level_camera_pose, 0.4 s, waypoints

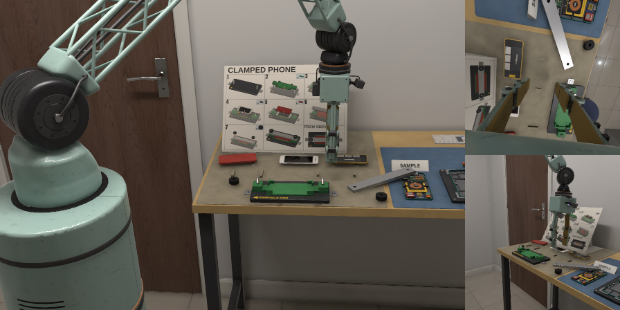R 254 710 1523, -3 100 -6, -14 -6 -99, 74. Base. Camera 801, -3 42 91, 100 6 0
R563678631497600494486494401074 B500500500

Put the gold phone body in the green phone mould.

R580681652500600500486500401074
